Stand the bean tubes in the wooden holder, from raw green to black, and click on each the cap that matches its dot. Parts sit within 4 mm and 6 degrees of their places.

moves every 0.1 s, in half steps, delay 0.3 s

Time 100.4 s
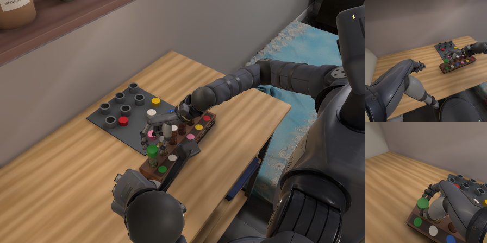C545 R484696409477585452410499543032t516522625i524570625m506569625r490542556l478542551e578667475 L491637332536586537581492442096t515512623i521394624m504394625r487393622l472396602e511650245

R503484499i500510500r500499506l500498505
R513472490r500500504
R525464482t500498500r500499503l500500502
R534476475r500500502l501500502
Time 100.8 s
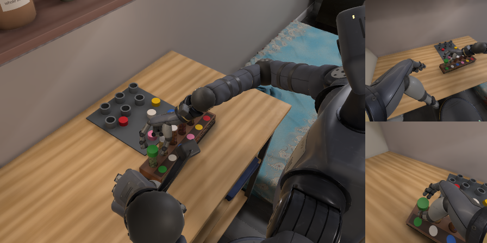C545 R484696409477585452410499543049t515515625i524579625m507578625r490540558l478540552e578667475 L491637332536586537581492442096t515512623i521394624m504394625r487393622l472396602e511650245

R535494473r500500502
R523510481r500500502l500500502
R510520491r500500502l500500502
R503538497
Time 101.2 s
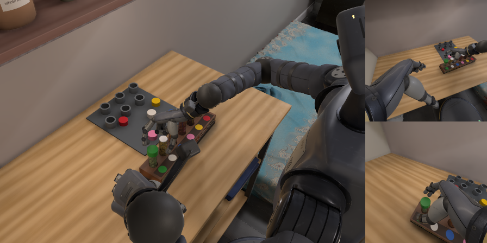C545 R488691406477585452410499543061t515509624i524584625m507584625r490539563l478539556e578666476 L491637332536586537581492442096t515512623i521394624m504394625r487393622l472396602e511650245

R502554501r500501501e514516497
R504552502m498501502e510512498
R503546499m497502504r500500501l500500501
Ri499500500m496501505
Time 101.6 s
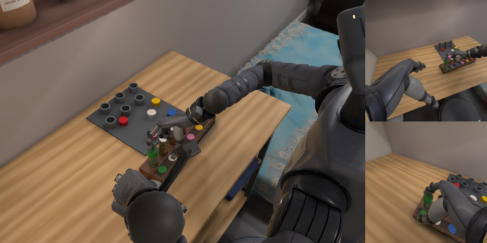C545 R491693403475584452410497543060t515509624i524584625m508583624r490540565l478539559e580669475 L491637331536586537581492442096t515512623i521394624m504394625r487393622l472396602e511650245

Rm495500506
R503536499t500505500i500496500m494498505
R501506498i500495500m495496504
R493478501t500505500i500495500
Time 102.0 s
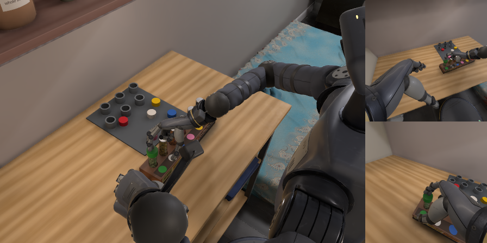C545 R491694404472584453410493543061t515509624i524584625m511585622r490540566l478539560e581669475 L491637331536586537581492442096t515512623i521394624m504394625r487393622l472396602e511651245

R465480520t500504500i500495500m497495501
R445496538t500504500i500495500m499495500
R462524529t500504500i500495500m500494500
R489540511t500504500i500495500m500495500e506510496
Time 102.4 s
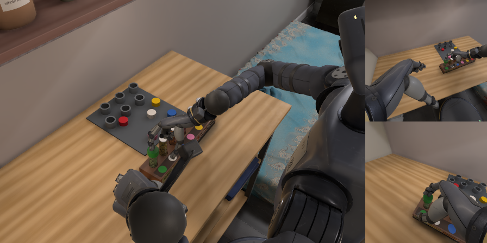C545 R491692404475585453410497543053t515513624i524580625m507582626r490540566l478539560e579668475 L491637331536586537581492442096t515512623i521394624m504394625r487393622l472396602e511651245

R500534500t500504500i500495500m500494500
Rt500504500i500495500m500494500
R500502500t500504500i500495500m500494500
Rt500504500i500495500m500494500
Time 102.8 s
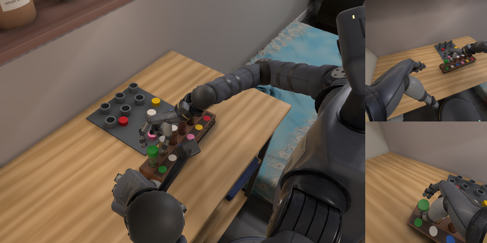C545 R484696409477585452409500542041t515518624i524573625m506575626r490540566l478539560e578667475 L491637332536586537581492442096t515512623i521394624m504394625r487393622l472396602e511650245

Rt500499500i500499500m500494500
R502498501t500501500i500498500m500499500
R500490500t500507499i499497499m500499499r500500499l501500499
R500482500t500511498i499495499m500498498r500500497l501500497
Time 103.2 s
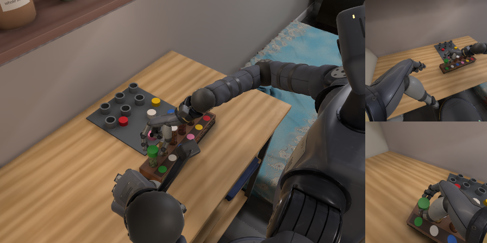C545 R484697409477585452410499543032t515521625i524568626m506568626r490540566l478539560e578668475 L491637331536586537581492442096t515512623i521394624m504394625r487393622l472396602e511650245

Ri499496499
Ri500495499m500496499r500500497l501500497
R500498500r500500497
Rm500495499r500500497l500500498
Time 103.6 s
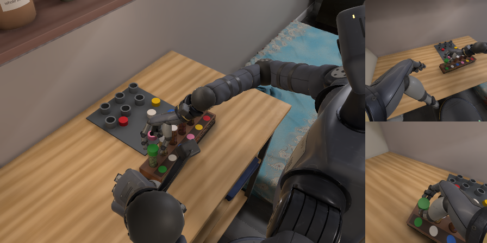C545 R484695409477585452410499543031t515522624i524567626m506567625r490540565l479539559e578667475 L491637332536586537581492442096t515512623i521394624m504394625r487393622l472396602e511650245

R500500500t501506499i499496499m500497499
R501510498t500502500i500499500m500499500r500500501l500500501
R500518500t500499500i500501500m500501500
R500514500t500498500i500503500m500503500
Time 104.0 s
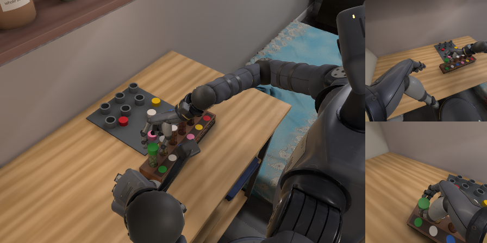C545 R484695409477585452410499543030t515522624i524567626m506567626r491540561l479539555e578667475 L491637332536586537581492442096t515512623i521394624m504394625r487393622l472396602e511650245

Rt500497500i500504500m500504500
Rt500496500i500504500m500505500
R501496503t500495500i500508500m500508500r500500502l500500502
R506482511t500497500
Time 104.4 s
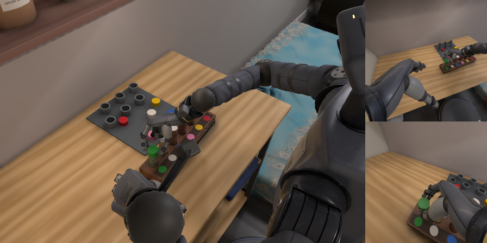C545 R484697409477585452410499543034t515520625i524569626m506569626r491540562l479539556e578668474 L491637332536586537581492442096t515512623i521394624m504394625r487393622l472396602e511650245

R510466528
R509466556500506500500r499500502l500500502
R505478580500512500500e537470531
R499496595501518498500
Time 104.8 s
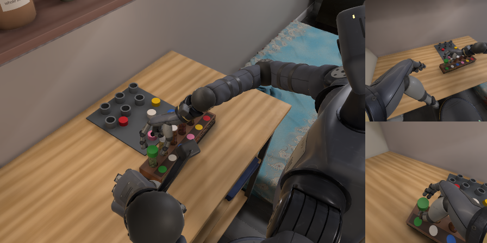C545 R484696410477585452410499543046t515516625i524577626m506577626r491540564l479539558e579667475 L491637331536586537581492442096t515512623i521394624m504394625r487393622l472396602e511650245

R494512602501522498500
R491524598501524498500
R491530598501526498500
R489532598503526499500
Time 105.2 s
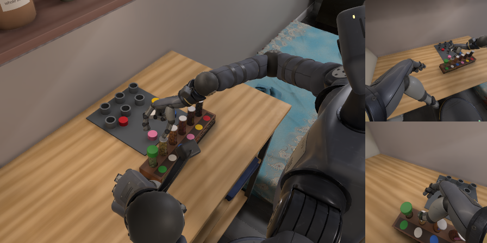C545 R485691425473585455413500550048t515515625i524578626m506578626r490540566l479539560e586662481 L491637332536586537581492442096t515512623i521394624m504394625r487393622l472396602e511650245

R488536595503526499500
R489542593503526499500e511504500
R490544591503526499500e506502500
R490550587503524499500
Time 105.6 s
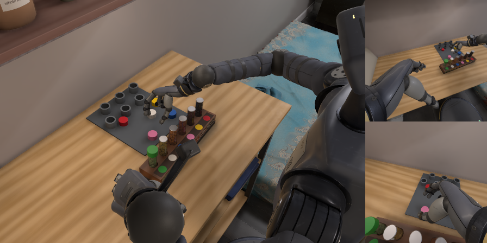C545 R483697447467586461424500565048t515515625i524578626m506578626r490540566l479539560e592662483 L491637332536586537581492442096t515512623i521394624m504394625r487393622l472396602e511650245

R489558578501520498500
R491560557500514500500
R496556535
R499546513502502501500
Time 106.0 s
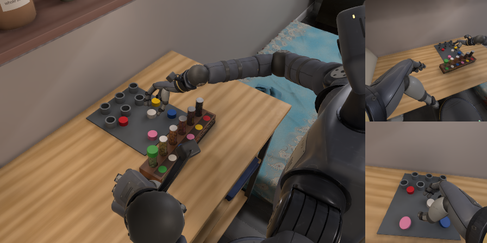C545 R480707467461587469437500578048t515515625i524578626m506578626r490540566l479539560e593664482 L491637332536586537581492442096t515512623i521394624m504394625r487393622l472396602e511651245

R501532503
R500518500
hold
hold
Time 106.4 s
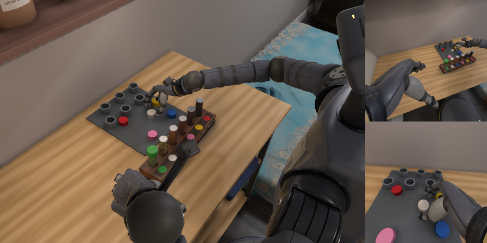C545 R479718476459587471442500582048t515515625i524578626m506578626r490540566l479539560e593668480 L491637332536586537581492442096t515512623i521394624m504394625r487393622l472396602e511650245

hold
R501500498t500506500i499494500m500494500
R501502498
Rt500505500i500494500m500494500
Rt500505500i500494500m500494500
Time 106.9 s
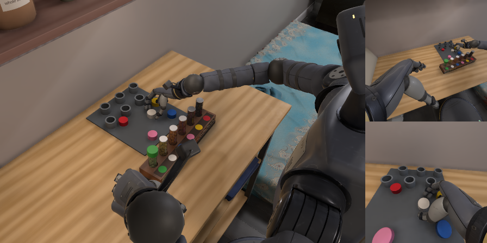C545 R479721476459587472442500582048t515515625i524578626m506578626r490540566l479539560e593669479 L491637332536586537581492442096t515512623i521394624m504394625r487393622l472396602e511650245

Rt500504500i500494500m500494500
Rt500505500i500494500m500494500
Rt500502499i500498499m500499499
R501496498t501507498i500497498m500498498r500501499l500500499
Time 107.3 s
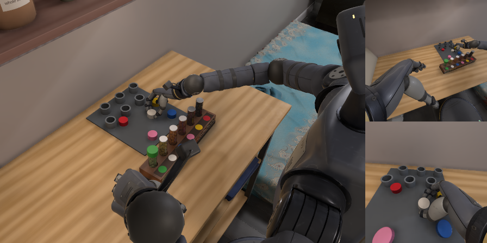C545 R479721476459587472442500582032t515522625i524570626m506569626r490540566l479539560e593669479 L491637332536586537581492442096t515512623i521394624m504394625r487393622l472396602e511650245

R502478496t501511498i499496499m500497498r500500497l501500497
R504454491t501510498m500496499
R509436469500494500500i499495499r500500497l501501497e506472516
R512428444500486500500r500500497
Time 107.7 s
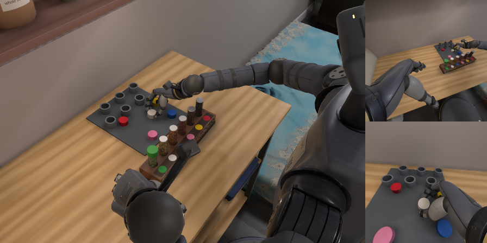C545 R479721475459587472442500582030t515523624i524568625m506568625r490540565l478539559e593669479 L491637332536586537581492442096t515512623i521394624m504394625r487393622l472396602e511650245

R516432424500480500500l500500498
R521440413500476500500r500500497l500500498
R522448407498474499500
R520454406498474499500r500501497l500501498
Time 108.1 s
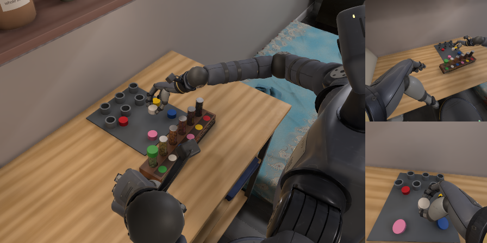C545 R481707467461587469437499578030t515524624i524568625m506568625r490540561l479540555e594664482 L491637332536586537581492442096t515512623i521394624m504394625r487393622l472396602e511650245

R521458405500474500500e486486503
R521460403500476500500
R524464402498478499500r500501499l500501498
R522470405498482499500
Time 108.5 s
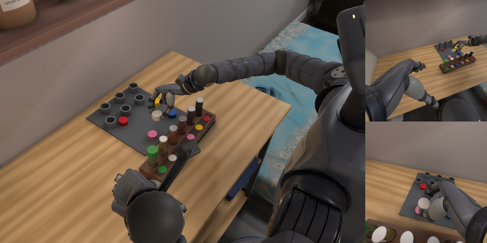C545 R486696447467587462424500565030t515523624i524568625m506568625r490540558l478541553e594662483 L491637332536586537581492442096t515512623i521394624m504394625r487393622l472396602e511650245

R518486425500488500500
R512504446r500501499
R508514471
R502512490500498500500
